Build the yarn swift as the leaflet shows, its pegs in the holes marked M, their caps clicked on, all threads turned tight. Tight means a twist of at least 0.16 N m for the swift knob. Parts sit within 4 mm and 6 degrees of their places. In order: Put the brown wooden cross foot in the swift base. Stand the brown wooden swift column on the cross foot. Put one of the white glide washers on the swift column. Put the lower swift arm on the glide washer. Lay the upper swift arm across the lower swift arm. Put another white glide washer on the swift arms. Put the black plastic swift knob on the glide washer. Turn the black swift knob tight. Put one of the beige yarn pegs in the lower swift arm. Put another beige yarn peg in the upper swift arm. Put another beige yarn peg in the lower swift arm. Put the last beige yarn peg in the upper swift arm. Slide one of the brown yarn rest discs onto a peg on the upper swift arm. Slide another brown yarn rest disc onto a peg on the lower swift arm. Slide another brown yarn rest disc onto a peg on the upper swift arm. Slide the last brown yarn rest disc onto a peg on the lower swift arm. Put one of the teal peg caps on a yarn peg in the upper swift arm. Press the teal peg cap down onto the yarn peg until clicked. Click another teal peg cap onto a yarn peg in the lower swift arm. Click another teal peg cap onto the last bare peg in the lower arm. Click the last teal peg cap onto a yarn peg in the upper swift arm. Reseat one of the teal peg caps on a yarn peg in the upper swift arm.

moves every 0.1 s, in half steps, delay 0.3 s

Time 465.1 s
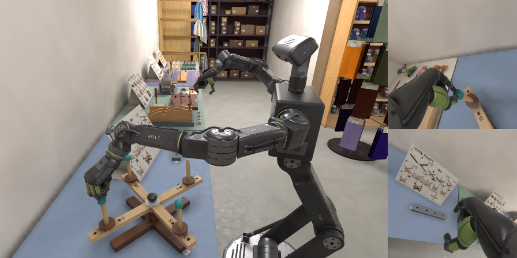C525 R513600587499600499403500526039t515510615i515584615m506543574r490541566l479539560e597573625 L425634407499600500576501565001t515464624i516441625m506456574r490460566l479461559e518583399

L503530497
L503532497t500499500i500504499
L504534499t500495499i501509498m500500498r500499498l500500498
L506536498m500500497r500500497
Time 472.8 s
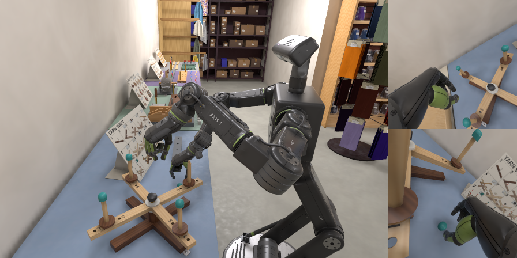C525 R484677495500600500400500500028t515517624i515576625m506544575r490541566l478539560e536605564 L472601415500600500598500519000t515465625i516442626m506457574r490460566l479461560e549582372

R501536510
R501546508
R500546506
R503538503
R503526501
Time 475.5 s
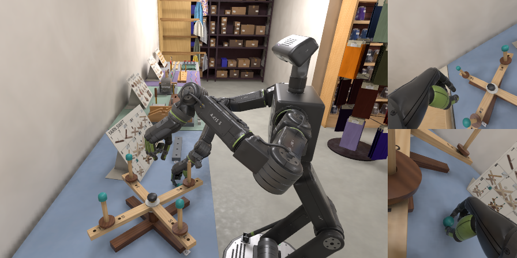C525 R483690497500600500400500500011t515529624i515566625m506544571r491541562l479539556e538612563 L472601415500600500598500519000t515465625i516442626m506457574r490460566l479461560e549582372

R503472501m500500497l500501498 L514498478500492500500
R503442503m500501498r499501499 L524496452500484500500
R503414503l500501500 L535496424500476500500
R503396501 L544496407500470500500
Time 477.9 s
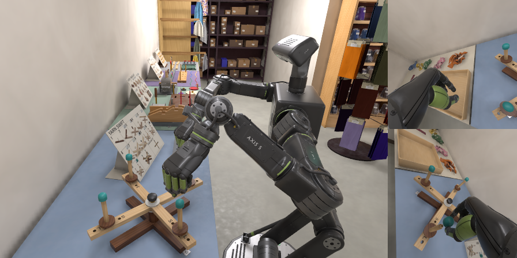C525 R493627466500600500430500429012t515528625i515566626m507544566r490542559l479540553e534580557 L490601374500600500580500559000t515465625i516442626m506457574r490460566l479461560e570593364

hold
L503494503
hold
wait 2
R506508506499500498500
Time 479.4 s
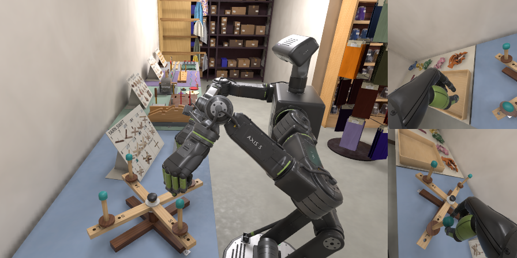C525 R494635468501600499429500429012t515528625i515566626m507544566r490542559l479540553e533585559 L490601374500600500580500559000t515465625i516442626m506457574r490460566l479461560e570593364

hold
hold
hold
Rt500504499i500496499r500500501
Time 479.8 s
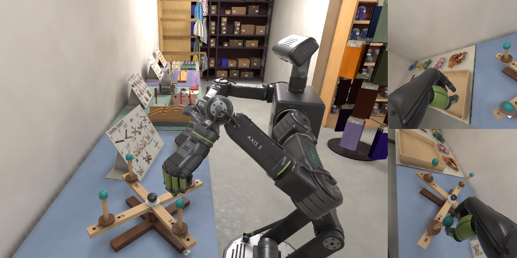C525 R494636467501600499429500429011t515528624i515565626m507544566r490542559l479540553e533585559 L490601374500600500580500559000t515465625i516442626m506457574r490460566l479461560e570593364

Rt500502500i500498500r500500501
R503496501t500499500i500501500r500500499
Rt500497500i500503500r500500499
Rt500496500i500504500
Ri500503500
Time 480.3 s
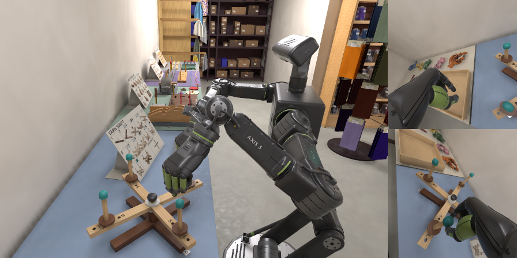C525 R494636467501600499429500429012t515528625i515566626m507544566r490542559l479540554e533585559 L490601374500600500580500559000t515465625i516442626m506457574r490460566l479461560e570593364

Rm500500502r500500502l500500502
Rm500499505r500499505l500500503
Rm500500506
R503496503m500500502r500499504
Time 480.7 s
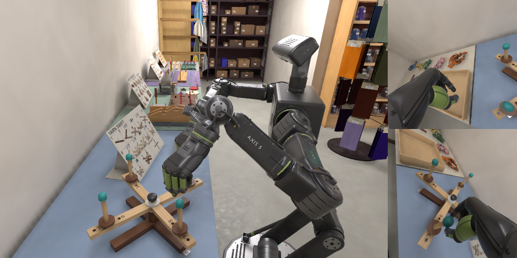C525 R494636467501600499429500429017t515524625i515570626m507544567r490542559l479540554e533585559 L490601374500600500580500559000t515465625i516442626m506457574r490460566l479461560e570593364

R503492503i500499500m500500502l500500502
R503484501m500500502r500500502
R503478501
R503476501r500500501
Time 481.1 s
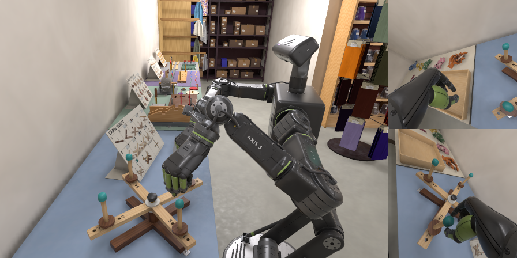C525 R494636468501600499429500429018t515524625i515570626m507544571r490540564l478540557e533585559 L490601374500600500580500559000t515465625i516442626m506457574r490460566l479461560e570593364

R503476503l500499501
R503482503
hold
Rl501500501
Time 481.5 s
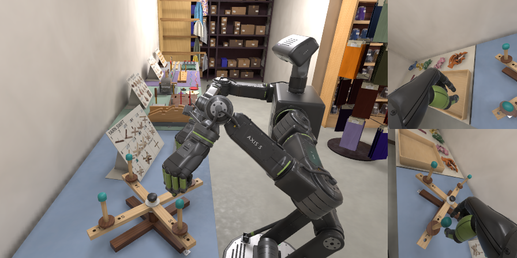C525 R494632467501600499430500429017t515524625i515569626m507543574r490540566l478540558e534583559 L490601374500600500580500559000t515465625i516442626m506457574r490460566l479461560e570593364

hold
Rt500505500i499495500
R504498499t501511500i500494500
R506498498t500506500i500493500
R506498498t500505500i501493500
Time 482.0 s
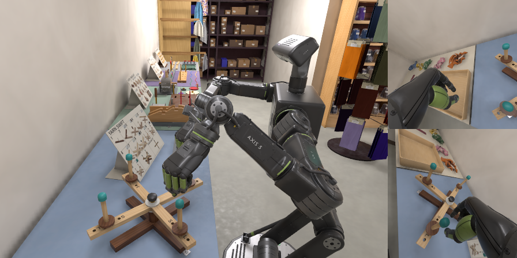C525 R494630468501600499429500429016t515525625i515568626m507543574r490540566l479539560e534582559 L490601374500600500580500559000t515465625i516442626m506457574r490460566l479461560e570593364

R506498498t500503499i501495499
Rt501514495i502486495m500500498r500500498l500500498
R504498499t500503499i500496499m500500501r499500500l500499500
R504502499t501509497i502491497m500500499r500500499l500500499
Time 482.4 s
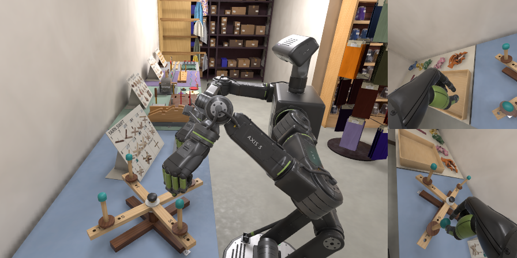C525 R494631467501600499429500429004t515533625i516560626m507544574r490540566l479539560e534582559 L490601374500600500580500559000t515465625i516442626m506457574r490460566l479461560e570593364

R504508501t502514495i503486494m500500497r500500497l500500497
R506514504t502517493i503482492l501500497
R506516506t501508497i501491497m500500497r500500497l501501497
R506518504t500495502i497506502m500500504r500500503l500500503
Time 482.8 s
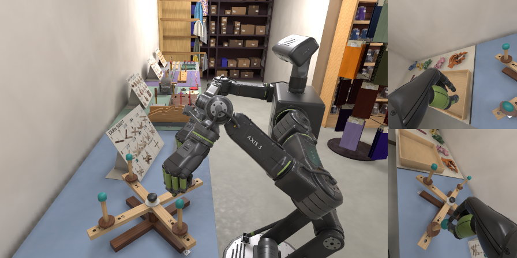C525 R495631466501600499430500429000t516541622i518551623m507544572r490540564l479539558e534583558 L490601374500600500580500559000t515465625i516442626m506457574r490460566l479461560e570593364

R506522504t500500501i498502500m500500503r500500502l500500502 L503498501
R504524505t500496502i499509503m499500504r500500502
R502528506i498510503r500500502l500500501
R501530504t500496501i497512504m500500501
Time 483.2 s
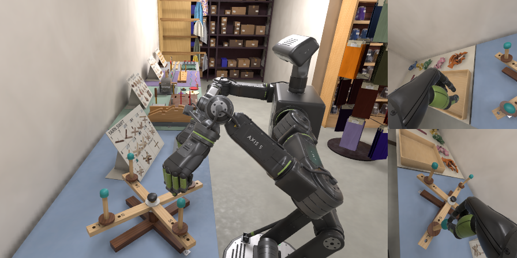C525 R496634467501600498430499429000t515539623i518550623m507543573r490540564l479539558e534584559 L490601374500600500580500559000t515465625i516442626m506457574r490460566l479461560e570593364

R499534504t500495501i497514504
R499536504i496516504
R498538505i496518505
R498538505t500495502i495520506
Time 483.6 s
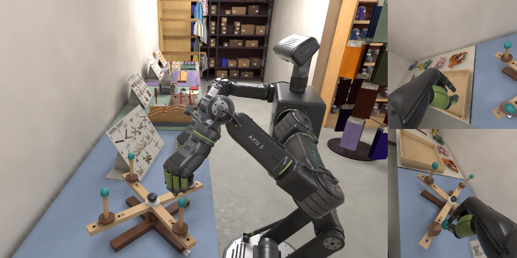C525 R496634467500600497430498429000t515538624i517550622m506543574r490540566l478539559e534585559 L490600374499600500580500559000t515465625i516442626m506457574r490460566l479461560e570593364

Rt501495502i495521506
Rt501494502i495524506
Ri494526506
Ri494529506
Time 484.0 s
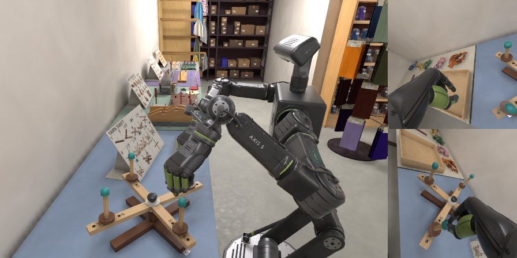C525 R496635466500600497430498429000t515536624i517549622m506543574r490540566l478539559e533585559 L491601374499600500580500559000t515465625i516442626m506457574r490460566l479461560e570593364

R499528509i494530506
R499518511t500502500i494530504
R496508508t500503499i495529503
R490498501t500504499i495527501
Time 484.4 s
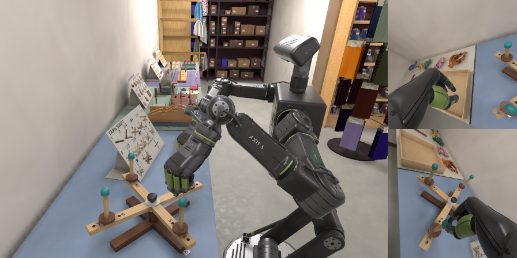C525 R496634466500600497430498429002t515531625i516554625m506543574r490540566l478539559e533585559 L491601373499600500580500560000t515465625i516442626m506457574r490460566l479461560e570593364

R491486499i497511499
R500472500i502486498
R507478502i503482497
Ri502485497
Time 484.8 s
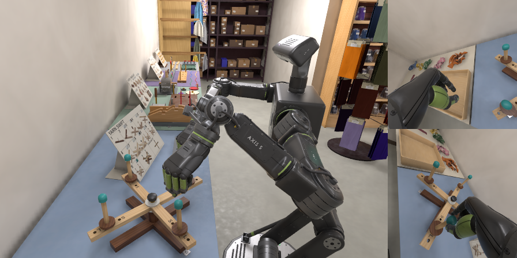C525 R494633466502600499430500429011t515535625i513578629m506544574r490540566l478539559e533583559 L489601373500600500580500560000t515465625i516442626m506457574r490460566l479461560e570593364

R503496503
R501498502i500499499
hold
hold
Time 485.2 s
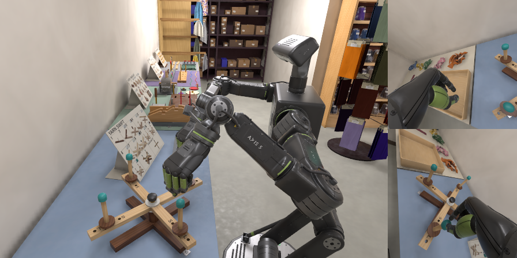C525 R495630467501600499429500429000t515535625i516558626m506544574r490540566l478539559e534582559 L490601374499600500580500559000t515465625i516442626m506457574r490460566l479461560e570593364

hold
hold
hold
hold
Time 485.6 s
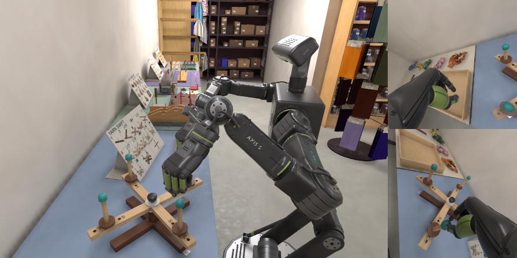C525 R495630466501600499430500429000t515536624i516558625m506544574r490540566l478539559e534582559 L490601374500600500580500559000t515465625i516442626m506457574r490460566l479461560e570593364

hold
hold
hold
R503474501t499495500i499505500 L493498522511508501500t500504500i499496500
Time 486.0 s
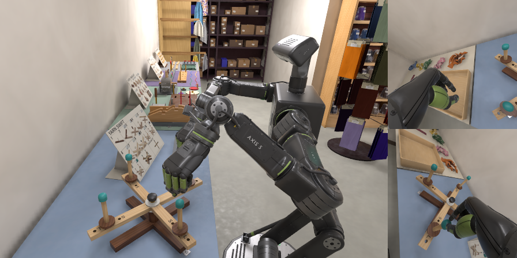C525 R495630467501600499429500429000t515536624i516558625m506544574r490540566l478539559e534582559 L490601374500600500580500559000t515465625i516442626m506457574r490460566l479461560e570593364

R501448504t499483500i499517500 L484502539520516502500t500516500i499484500
R485436518500508500500 L481502544522518501500
R465438533500518500500t500488500e507458502 L482502540520518502500
R445456550501528502500e508458504 L482502540520516502500
R430476562503534501500e508470506 L484502539520516504500
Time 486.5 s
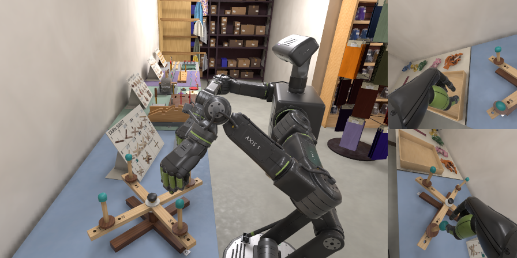C525 R494623467501600499429500429014t515526625i515568626m507544574r490540566l478539559e534577559 L487601379499600509585495553013t515473625i515433626m506457574r490460566l479461560e569592365

R424484568502536499500 L482502540520516504500
R425486566501536502500 L482502540520516502500
R433486559501534502500 L482502540520518502500
R444488551501528502500e497506491 L483502537520518504500
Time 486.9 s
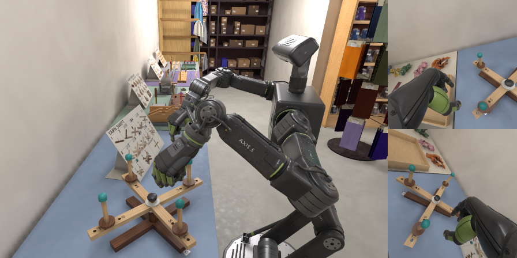C525 R481616478501600499416501446026t515519625i515575625m506544574r490540566l478539559e536571561 L483602388500597524591490541024t515481625i515426626m506457574r490460566l479461560e567592365

R459490540501522502500e494510487 L483502537522516503500
R470494529503516501500 L484502539522516501500
R486496515501508502500 L482502540520516502500
R498498507 L482504540520516502500
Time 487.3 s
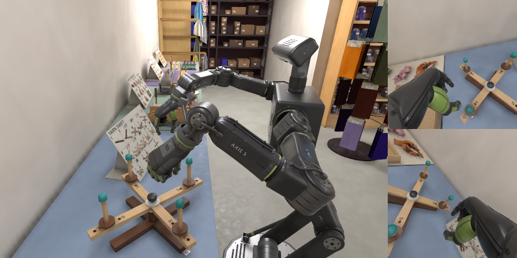C525 R466613490500600500406500467026t515518625i515575625m507544574r490540566l478539559e536571560 L478603397503592538595486527024t515481625i515426626m506457574r490460566l479461560e565591365

L482504540520516504500
L482502540520516504500
L482504540520516502500
L482502540520516502500
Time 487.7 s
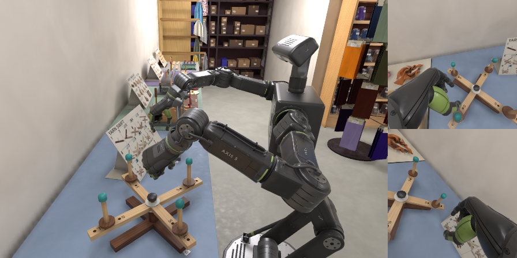C525 R463613493500600500404500472026t515518625i515575625m507544574r490540566l478539559e535571560 L474604405508586551598484513024t515481625i515426626m506457574r490460566l479461560e562589366

L482504540520516504500
L483504542522516503500
L483504542522516501500
L481502543520516502500
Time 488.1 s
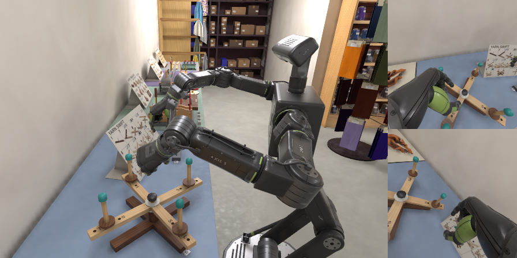C525 R463613493500600500404500472026t515518625i515575625m506544574r490540566l478539559e535571560 L469605414513577562599484499024t515481625i515426626m506457574r490460566l479461560e558587367

L480502541520516504500
L482504540520516504500
L482504540520516502500
L483504542520516502500
